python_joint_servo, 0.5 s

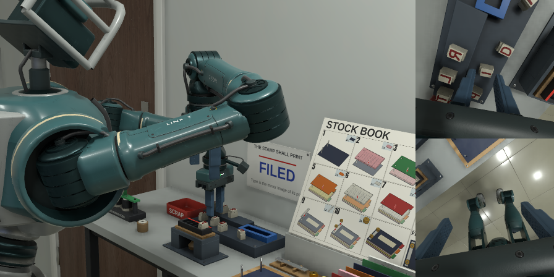R joints 108 17 -84 106 -70 96 -89, 352 -5 304, 0 0 -100, 0 -100 0, 110. L joints 75 54 -85 83 -98 82 -31, 512 342 74, 0 0 -100, -86 -50 0, 30. Torso joints 403. Base. Camera -81 -1192 651, 34 91 -22, 94 -35 1
right.servo_j([1.884, 0.302, -1.460, 1.848, -1.226, 1.679, -1.560])
right.gripper.move(0.110)
left.servo_j([1.305, 0.942, -1.479, 1.441, -1.708, 1.426, -0.541])
left.gripper.move(0.030)
torso.move(0.403)
base.move(0.000, 0.000, 0.000)

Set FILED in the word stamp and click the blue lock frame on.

left.servo_j([1.284, 0.935, -1.486, 1.435, -1.719, 1.401, -0.546])
